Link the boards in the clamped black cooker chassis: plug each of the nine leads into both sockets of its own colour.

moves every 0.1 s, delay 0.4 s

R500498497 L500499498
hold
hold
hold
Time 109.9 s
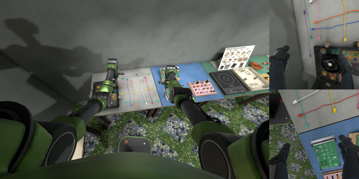C559 R578706376500600500506500600126t500425646i512574647m488574647e568620313 L458693408503588548495548412126t500575645i512426647m488426647e452630310

R499499498
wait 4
R499498498501499500500t500501500i500499500m500499500 L501498499501501500500
R496496502503494502500t500509500i500491500m500491500 L508495498502507500500
R491495506506488505500t500512500i500488500m500488500 L517492497503515500500
R484491511509480508500t500511500i500489500m500489500 L529488495505526500500
R479488513512473510500t500510499i500490499m500490499 L538484492507534501500
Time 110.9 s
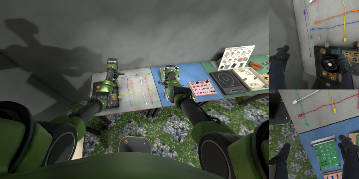C559 R578706376500600500506500600126t500425646i512574647m488574647e568620313 L458693408503588548495548412126t500575645i512426647m488426647e452630310

R476485512513469510500t500511500i500489500m500489500 L543481488508539501500
R475483509513467510500t500511500i500489500m500489500 L543480483507540502500
R475481505512465509500t500512500i500488500m500488500 L542480479507541503500
R476479502511465508500t500511498i500489497m500489497 L539481475506541504500
R477478497511464506500t500511494i500489493m500489493 L536481471506541505500
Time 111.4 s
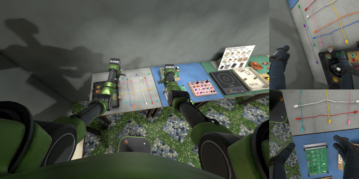C559 R572703381489599509482489598101t500440646i512558647m488558647e566624309 L468689407518585550468553421126t500575645i512426647m488426647e454633307

R479477493510464505500t500512488i500488487m500488487 L533481468506540506500
R480476488509463503500t500512485i500488486m500488486 L530482464505540507500
R482475485508463502500t500511489i500489490m500489490 L527482462505541508500
R484475481507463501500t500511494i500489495m500489495 L522483459504541509500
R486474478507463500500t500510498i500490499m500490499 L518483458504540510500
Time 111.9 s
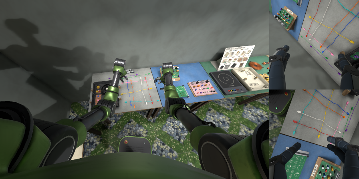C559 R561695383471594515439469573066t500457642i512540643m488540643e562632302 L486680398541582540428556459126t500575645i512426647m488426647e458638299

R489474475506463498500t500506500i500495500m500495500 L514483456504540511500
R493473472506463496500t500505500i500495500m500495500 L510483455504540512500
R496473468505463494500t500502499i500498499m500498499 L505483455503539513500
R499472466504463493500t500509495i500493497m500493497 L500483455503539514500
R502472464503464491500t500503498i500498499m500498499 L496482455503538515500
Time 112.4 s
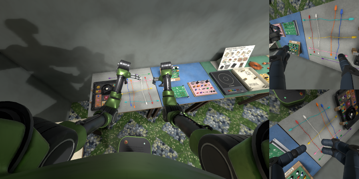C559 R554684376462592507412461528032t500474630i512524631m488524631e559639292 L496673381548586518412546511126t500575645i512426647m488426647e461643291

R505471463502464489500t500508496i500494498m500494498 L492481456503538517500
R508470461502464487500t500499502i500500501m500500501 L488480457503538518500
R511469460501465486500t500498503i500501502m500501502 L484480458503537519500
R515467458501465485500 L481478460503537520500
R518466458500467484500i500502501m500502501 L477477461503535521500
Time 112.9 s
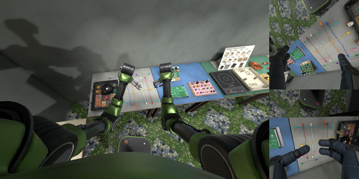C558 R554673363471595495408470475020t500481627i512518629m488518629e557645282 L497666362534594499426528561126t500575645i512426647m488426647e462647282

R519467460500470483500 L477476465503533520500
R518469463500474484500 L477478470503529518500
R516475470499479486500 L480482478502522515500
R512480478499485489500 L485486484501516512500
R508488487499491493500 L491491491501509507500
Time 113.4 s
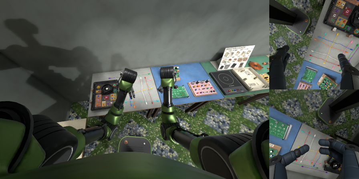C558 R559661348493599489425487435022t500480629i512519631m488519631e556650270 L491658347506600493459509591126t500575645i512426647m488426647e461650272

hold
hold
hold
L499499498
hold
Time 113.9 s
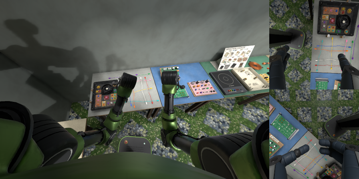C558 R566651337515598490446499416022t500480630i512519631m488519631e556652263 L483651338484599498489501599126t500575645i512426647m488426647e460652267

hold
hold
R499499498 L499499498
hold
R499499498
hold
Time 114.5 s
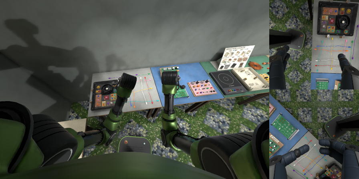C558 R566650336516598489447500415022t500480630i512519631m488519631e556652262 L482651338483599498490500599126t500575645i512426647m488426647e459652266

L500500498
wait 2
B502503502
B509510509
B519520518
B529530526
L492502505499500500500 B535538532
B539543535
B539544536
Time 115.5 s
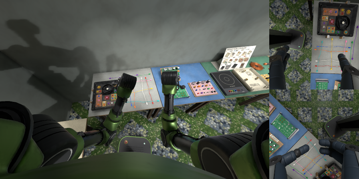C558 R566650337516598490447500415022t500480630i512519631m488519631e554652264 L482650338483598498490500599126t500575645i512426647m488426647e458652267

B537542535
B532536531
R503498492 B525527524
B515517515
B506507506
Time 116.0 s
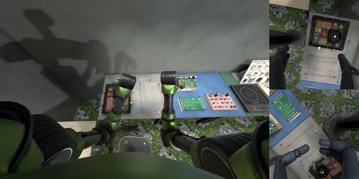C559 R566651336516598489447499415022t500480630i512519631m488519631e556652261 L482651337483598497490501599126t500575645i512426647m488426647e460652264

hold
hold
hold
hold
hold
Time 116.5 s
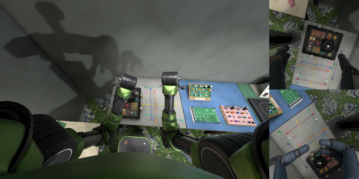C559 R567650335517598489446500416022t500480630i512519631m488519631e558652260 L483651336483599497490501599126t500575645i512426647m488426647e462652264

hold
hold
L501499497
hold
hold
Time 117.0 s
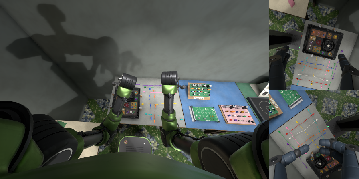C558 R566651336516598489447499415022t500480630i512519631m488519631e555652263 L482651338482598498490501599126t500575645i512426647m488426647e459652266

hold
hold
hold
R499502499 L499502499
R500506498e500507500 L500506498e500507500
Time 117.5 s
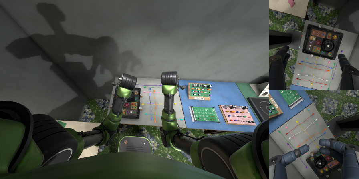C558 R566650336516598489447500415022t500480630i512519631m488519631e555652262 L482651337482598498490501599126t500575645i512426647m488426647e459652266

R500513498e500514501 L500513498e500514501
R500519498e500521502 L500519498e501521502
R500524499e500525501 L500524499e500525501
R499529499e500527498 L499530499e499527498
R499532499e500527497 L499532499e498528497
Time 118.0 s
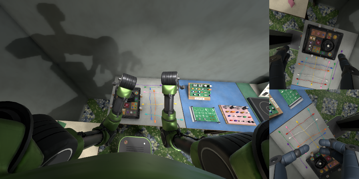C558 R566651336516598489447500415022t500480630i512519631m488519631e556652262 L482651337482598498490501599126t500575645i512426647m488426647e459652265

R499530499e500527498 L499530499e499527498
R500527499e500526500 L500527499e500526500
R500526499e500526501 L500526499e500526501
R500526499e500526501 L500526499e500526501
R500525499e500526501 L500525499e501526501
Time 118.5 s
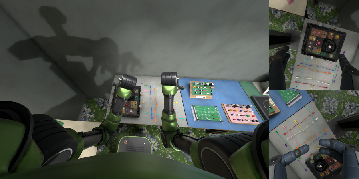C558 R566651336516598489447499415022t500480630i512519631m488519631e556654261 L482652337482598498490501599126t500575645i512426647m488426647e459654265

R499525499e500526501 L500526499e500526501
R499525499e500526501 L500525499e501526501
R499526499e500526501 L500526499e500526500
R500525499e500526501 L500524499e501526501
R500525499e500526501 L500525499e500526501
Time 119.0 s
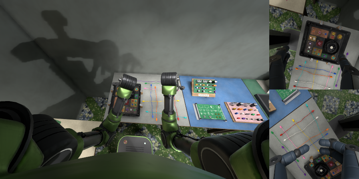C558 R566652336516598489447499415022t500480630i512519631m488519631e556654261 L482653337482598498490501599126t500575645i512426647m488426647e459654265

R500525499e500526501 L499525499e500526501
R500525499e500526500 L499526499e500526500
R500525499e500526500 L499525499e500526500
R500524498e500526501 L500524499e501526501
R499524498e500526501 L500524499e501526501
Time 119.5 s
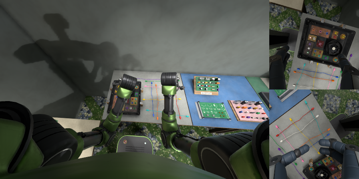C558 R566652336516598489447500415022t500480630i512519631m488519631e556654261 L482653337482598498490501599126t500575645i512426647m488426647e459654265

R499525499e500526501 L500525499e501526501
R499525499e500526501 L500525499e500526501
R500524499e500526502 L500524499e501526501
R500521499e500525504 L500521499e502526503
R500516499e499522505 L499516499e502522504
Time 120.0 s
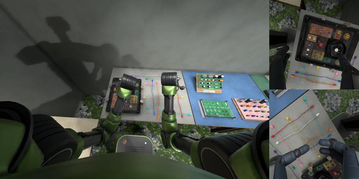C558 R566652336516598489447500415022t500480630i512519631m488519631e556653261 L482652337482598498490501599126t500575645i512426647m488426647e459652265

R500510499e500514504 L499510499e502514503
hold
hold
hold
Lt500495500i500504500m500504500
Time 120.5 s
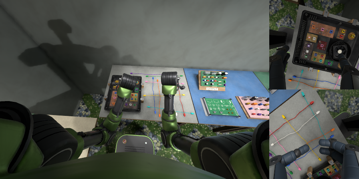C558 R566651336516598489447500416022t500480630i512519631m488519631e556652262 L482651338482598498490501599126t500575645i512426647m488426647e459652266

Lt500489502i500510502m500510502
Lt500470506i500526506m500523505
Lt500468504i500526505m500524504
Lt500471501i500526503m500521502
Lt500480498i500526500m500515500
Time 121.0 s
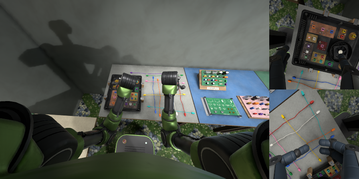C558 R566650336516598489447500416022t500480630i512519631m488519631e556652262 L482651338482598498490501599126t500574646i512427647m488427647e460652266

Lt500484495i500525498m500511498
Lt500489496i500521497m500510498
Li500515496m500509497
Li500509496m500508497
hold
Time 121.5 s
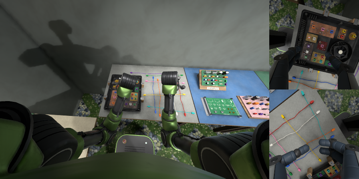C558 R566650336516598489447499415022t500480630i512519631m488519631e556652262 L482651337482598498490501599067t500539650i512456652m488453651e459652266

hold
hold
hold
L500500499
hold
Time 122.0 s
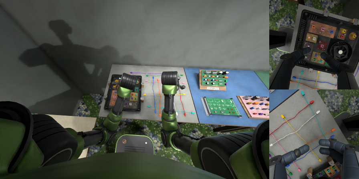C558 R566650336516598489447499415022t500480630i512519631m488519631e556652262 L482651337482598498490501599034t500526645i512482647m488467647e459652266

hold
R510506489501504501500
R521514477502511502500
R536524462506527505500
R545530453510543507500
R548538449514555507500
R546544451514559506500
R537551460510552503500
R526554471504542502500
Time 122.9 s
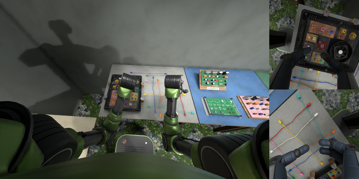C558 R572655330512599490437500423022t500480630i512519631m488519631e558654255 L482651337482598498490501599033t500526645i512484646m488469646e460652266

R515549484500526501500
R507539492498513500500 L500500500
R502524497
hold
hold
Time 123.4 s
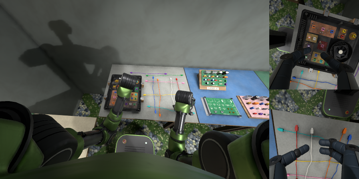C558 R589674313500600502401500487022t500480630i512519631m488519631e556654233 L482651338482598498490501599033t500526645i512484646m488469646e459652266

hold
hold
hold
hold
R500500500
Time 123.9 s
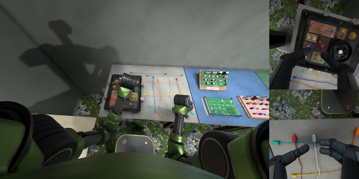C558 R591684311500600500400500499022t500480630i512519631m488519631e556654230 L482651338482598498490501599033t500526645i512484646m488469646e459652266

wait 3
R499507500
R499516500
R499525500
R499529499
R499527499
R499521499
R499513499
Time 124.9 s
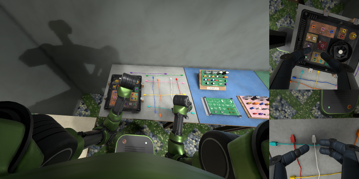C558 R591688311500600500400500499022t500480630i512519631m488519631e556654229 L482651338482598498490501599033t500526645i512484646m488469646e459652266

hold
hold
Rt500499501
hold
hold
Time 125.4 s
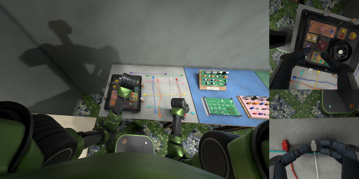C558 R591697311501600500400501499022t500480629i512519631m488519631e555654227 L482651338482598498490501599033t500526645i512484646m488469646e459652266

Rt500503501i500495500m500495500
hold
Rt500504501i500495500m500495500
Rt500504501i500495500m500495500
Rt500504501i500495500m500495500
Rt500504501i500495500m500495500
Rt500504501i500495500m500495500
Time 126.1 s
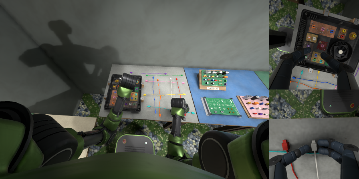C558 R591697311501600500400501499018t500481629i512517631m488517631e555654227 L482651338482598498490501599033t500526645i512484646m488469646e460652266

Rt500500501i500500499m500499499
Rt500502498i500498498m500498498
Rt500505497i500497497m500497497
Rt500507496i500495497m500495497
Rt500506498i500496498m500496498
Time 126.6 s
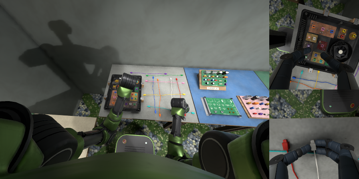C558 R591696311501600500400501499009t500484629i512511631m488511631e555654228 L482651338482598498490501599033t500526645i512484646m488469646e459652267

R499494500 L500494502
R499480503500499500500 L500485507
R500461510501495498500t500504499 L502473514500500499500
R500444517502490495500t500503499i500497499m500497499 L505461522500499497500
R500434524504485491500 L513457527499499495500
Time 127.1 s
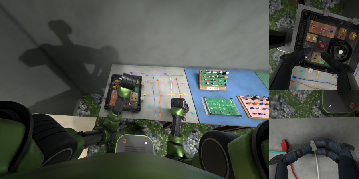C558 R591697311501600500400501499007t500486627i512510630m488510630e555654227 L482651338482598498490501599033t500526645i512484646m488469646e460652266

R500430530505481489500 L523459530499499493500
R501431535506478487500t500504498i500496498m500496498 L533467530499499491500
R502434540507476486500t500505498i500495498m500495498 L542477529499498490500
R502436543507475485500 L548488526499498488500
R502438545507475485500 L552497523499498488500
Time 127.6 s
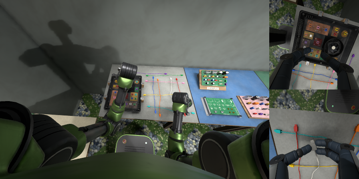C558 R591678318507600504401507487007t500486628i512511630m488510630e557654233 L485638346486599497489502599033t500526645i512484646m488469646e466648278

R502438546507477486500t500505497 L553507519499497487500
R503439547506479488500t500505498 L553515516498497486500
R503438547505484491500t500503498i500496498m500496498 L551524512498497486500
R503438547504489494500 L548531508499498486500
R498437544 L544537503499498487500
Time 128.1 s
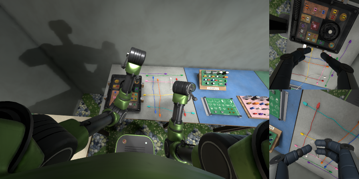C558 R592650336523596518415529455007t500486628i512510630m488510631e559654247 L504631358501600495487505599033t500526645i512484646m488469646e475639293

R488435537501497498500 L541542499499498487500
R473438522 L538545497499498488500
R456446501 L536547496499498489500
R447459484 L534545496500498492500
R445470473 L532541495500499494500
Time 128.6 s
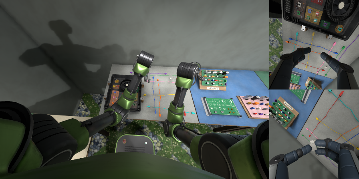C558 R593624356529592528429540442007t500486628i512510630m488510631e560649273 L526643362520598492485511598033t500526645i512484646m488469646e478637292

R452480473 L527534496
R463487477t500505498i500495498 L521527497
R475493484t500506497m500495497 L513518498
R487496491t500505498m500496498 L507509499
Rt500504499i500496498m500497498
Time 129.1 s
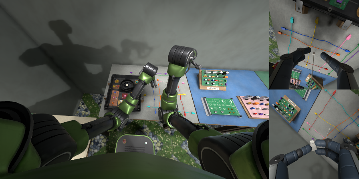C558 R575605354529591529430541442007t500486628i512510630m488510631e552640292 L542661361532594491484514598033t500526645i512484646m488469646e478641286

hold
hold
Rm500496498
hold
hold
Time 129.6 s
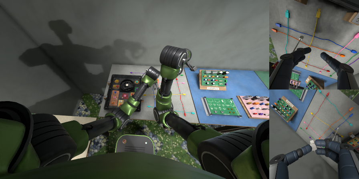C558 R567602349529591529430541442007t500486628i512510631m488510631e546639292 L546667361533594492484514598033t500526645i512484646m488469646e479641285

hold
hold
hold
hold
hold
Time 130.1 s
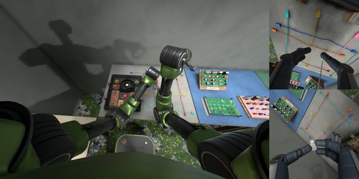C558 R567602349529591529430541442007t500486629i512510631m488510631e546639292 L546667361533594492484514598033t500526645i512484646m488469646e479641285

hold
hold
hold
hold
hold
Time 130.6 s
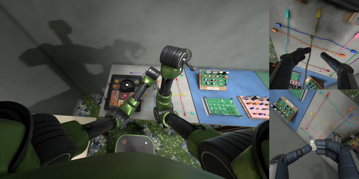C558 R567602349529591529430541442007t500486629i512510631m488510631e546639292 L546667361533594492484514598033t500526645i512484646m488469646e479641285

hold
hold
hold
hold
hold
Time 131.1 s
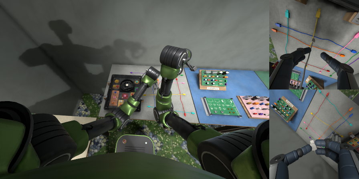C558 R567602349529591529430541442007t500486629i512510631m488510631e546639292 L546667361533594492484514598033t500526645i512484646m488469646e479641285

hold
hold
hold
hold
hold
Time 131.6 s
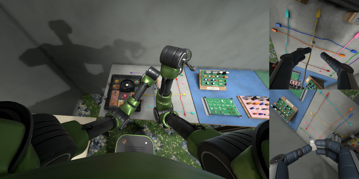C558 R567602349529591529430541442007t500486629i512510631m488510631e546639292 L546667361533594492484514598033t500526645i512484646m488469646e479641285

hold
hold
hold
hold
hold
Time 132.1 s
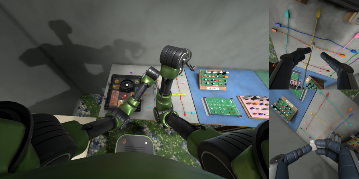C558 R567602349529591529430541442007t500486629i512510631m488510631e546639292 L546667361533594492484514598033t500526645i512484646m488469646e479641285

hold
hold
hold
hold
hold
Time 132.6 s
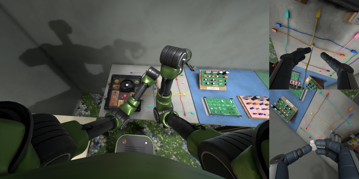C558 R567602349529591529430541442007t500486629i512510631m488510631e546639292 L546667361533594492484514598033t500526645i512484646m488469646e479641285

hold
hold
hold
hold
hold
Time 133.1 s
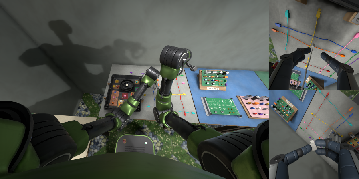C558 R567602349529591529430541442007t500486629i512510631m488510631e546639292 L546667361533594492484514598033t500526645i512484646m488469646e479641285

hold
R506507498501497503500 L502500498
R514516498501493507500 L504501498
R528525497501487511500 L507502497
R538528496501483514500 L509503496
R544525495501480516500 L511504496
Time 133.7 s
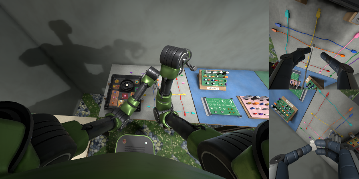C558 R567602349529591529430541442007t500486629i512510631m488510631e546639292 L546667361533594492484514598033t500526645i512484646m488469646e479641285

R546519495502479517500t500505498i500495498 L511504496
R543513495502480517500t500504498i500496498 L510504497
R539510496502482516500 L508503497
R532508496502486512500 L506502498
R525506497502489509500 L504501498
